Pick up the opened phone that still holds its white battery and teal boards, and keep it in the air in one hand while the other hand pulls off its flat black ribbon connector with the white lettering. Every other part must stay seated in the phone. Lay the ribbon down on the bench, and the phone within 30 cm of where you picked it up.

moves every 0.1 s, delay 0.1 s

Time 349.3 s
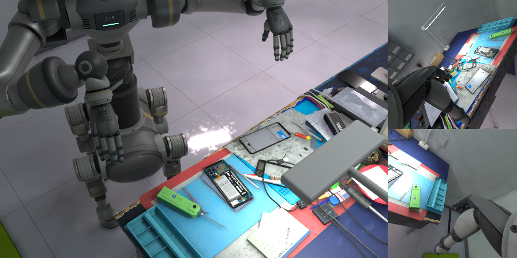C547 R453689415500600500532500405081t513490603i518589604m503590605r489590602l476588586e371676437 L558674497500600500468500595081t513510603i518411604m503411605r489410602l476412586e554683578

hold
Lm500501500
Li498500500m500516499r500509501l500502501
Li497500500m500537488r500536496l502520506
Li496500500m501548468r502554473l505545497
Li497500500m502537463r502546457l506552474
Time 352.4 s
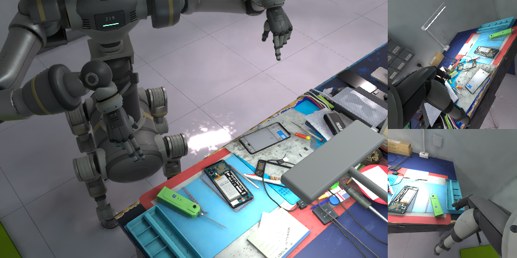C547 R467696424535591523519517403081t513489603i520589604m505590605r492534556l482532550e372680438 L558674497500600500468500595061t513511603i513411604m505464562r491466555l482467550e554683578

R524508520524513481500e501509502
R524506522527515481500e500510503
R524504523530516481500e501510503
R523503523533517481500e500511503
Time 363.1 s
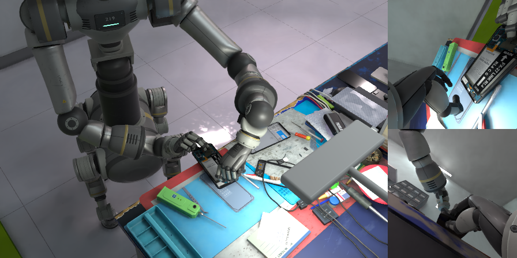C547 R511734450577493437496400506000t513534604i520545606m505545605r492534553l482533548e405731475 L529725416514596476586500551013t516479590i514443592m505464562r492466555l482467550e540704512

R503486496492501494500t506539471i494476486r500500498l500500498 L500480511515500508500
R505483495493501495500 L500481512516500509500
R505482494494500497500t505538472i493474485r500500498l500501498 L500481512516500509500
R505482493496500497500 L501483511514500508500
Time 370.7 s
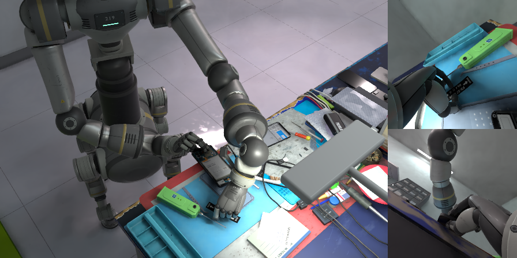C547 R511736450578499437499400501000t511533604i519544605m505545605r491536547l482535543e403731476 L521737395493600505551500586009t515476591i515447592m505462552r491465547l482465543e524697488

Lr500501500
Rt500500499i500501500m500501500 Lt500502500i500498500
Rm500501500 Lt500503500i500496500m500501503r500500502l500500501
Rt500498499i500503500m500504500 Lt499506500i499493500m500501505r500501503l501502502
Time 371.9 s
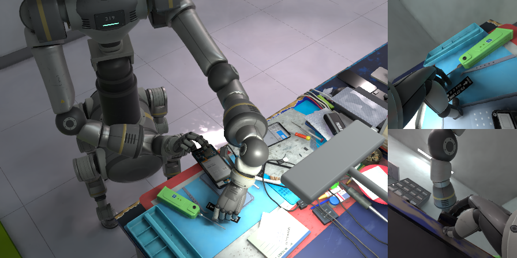C547 R511736450578501437501400499025t512521605i520558605m505558606r492533554l482532548e401732476 L521737395492600505551500586019t514483591i514438592m505464562r492467555l481467548e524697488

R492495510509500511500l500500501 L501489500l501500501
R492493509511500513500 L503486501l500500501
R494491505512500514500 L505482502l500500501
R496488501511500514500 L507478502
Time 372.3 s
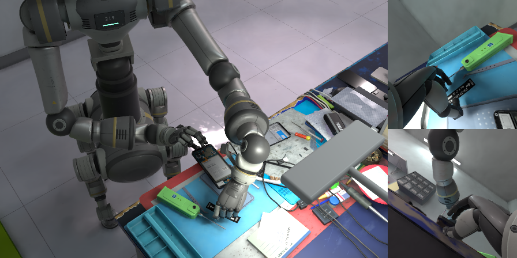C547 R507734454575524438518403485025t512521605i520558605m505558606r491533555l482532550e391734478 L522732396493600505551500586020t514483591i514438592m505464562r492467555l482467549e526695488

R498489497510500513500 L508475502l500500501
R500492495510499512500 L509476503
R503495493508499510500 L509477503
R506497490506500508500 L508478503
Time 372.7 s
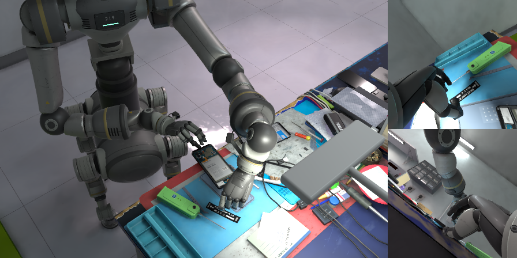C547 R507731453570544444534410472024t512521605i520558605m505558606r491533555l482532550e389735479 L525723397492600505551500586020t514483591i514438592m505464562r492467555l482467550e528692489

R508499488504500505500 L507482502
R509499486 L506486502
R509500484501500501500 L503492501
R509500484
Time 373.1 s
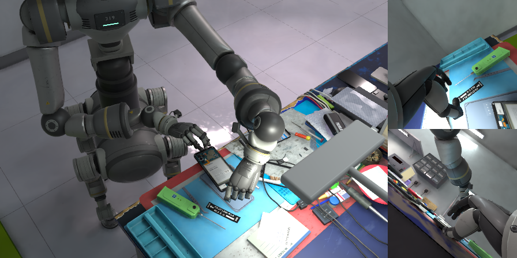C547 R510731449566553447541415467025t513520605i520558605m505558606r491533555l482532550e391733476 L528715398493600505551500586020t514483591i514438592m505464562r492467555l482467550e530688488

R508500486e508495492
R506498490e506495493
R501493498e502497496
R496488507t500501499e497499498 L500500500
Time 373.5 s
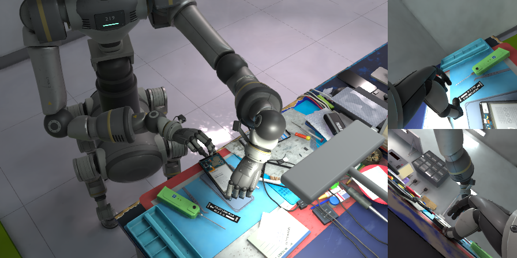C547 R513730443566553447541415467025t513520605i520558605m505558606r491533555l482532550e395731473 L528715398493600505551500586020t514483591i514438592m505464562r492467555l482467550e530688489

R492482514e494500498
R490480517e493500499
R490481516e493499499
R492485513t500500501e495499499
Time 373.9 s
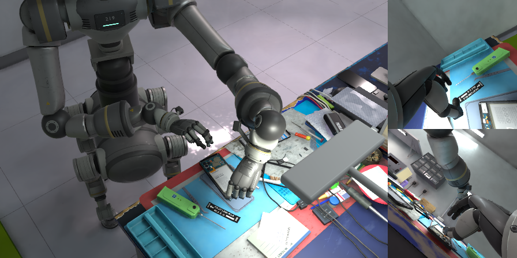C547 R510722448566553447541415467024t513521604i520558605m505558606r491533555l482532550e392731472 L528715398493600505551500586020t514483591i514438592m505464562r492467555l482467550e530688488

R495492507
hold
R500500500
hold
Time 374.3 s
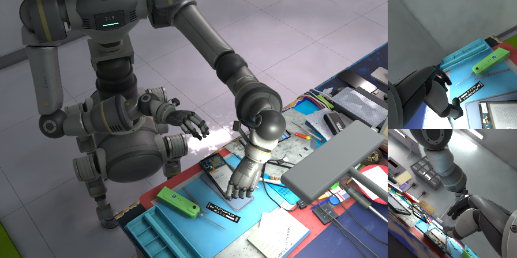C547 R508719451566553447541415466024t513521605i520558605m505558606r491533555l482532550e391731472 L528715398493600505551500586020t514483591i514438592m505464562r492467555l482467550e530688488

hold
hold
hold
hold
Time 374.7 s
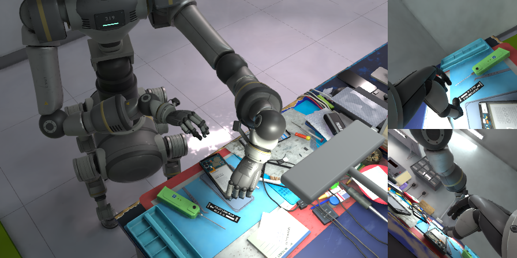C547 R508719451566553447541415467024t513521605i520558605m505558606r491533555l482532550e391731472 L528715398493600505551500586020t514483591i514438592m505464562r492467555l482467550e530688488

hold
hold
hold
hold
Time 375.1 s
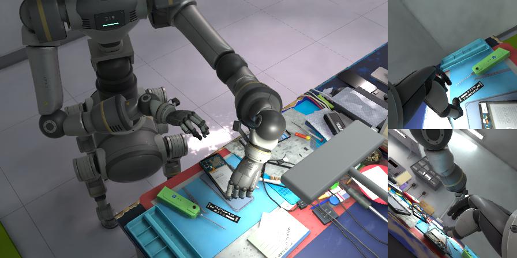C547 R508719451566553447541415467024t513521605i520558605m505558606r491533555l482532550e391731472 L528715398493600505551500586020t514483591i514438592m505464562r492467555l482467550e530688488

done
